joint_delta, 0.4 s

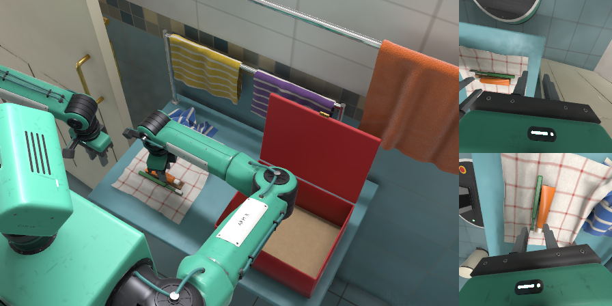R joints 71 2 -95 87 -109 83 -24, 489 125 79, 0 1 -100, 93 36 0, 33. L joints 96 63 -123 130 74 -68 69, 406 292 123, -1 0 -100, 0 100 0, 33. Torso joints 690. Base. Camera -87 -480 1328, 48 31 -82, 53 -85 -1

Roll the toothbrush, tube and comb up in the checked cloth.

R515524481548511491355500 L485478503492491508518500 B500500500
